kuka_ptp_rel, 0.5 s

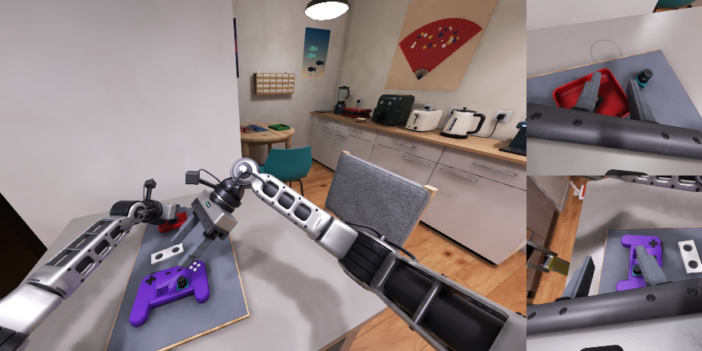R joints 60 5 -51 79 -85 86 -53, 404 121 188, -37 70 -61, 89 45 -2, 60. L joints 48 28 -37 63 -132 41 -4, 703 237 70, 77 -25 -59, -31 -95 1, 38. Torso joints 346. Base. Camera 130 -12 497, 87 -12 -47, -14 -99 0

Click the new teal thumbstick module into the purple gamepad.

L: PTP_REL {A1 3.82, A2 -10.73, A3 -3.12, A4 -11.43, A5 -7.23, A6 -4.61, A7 3.36}
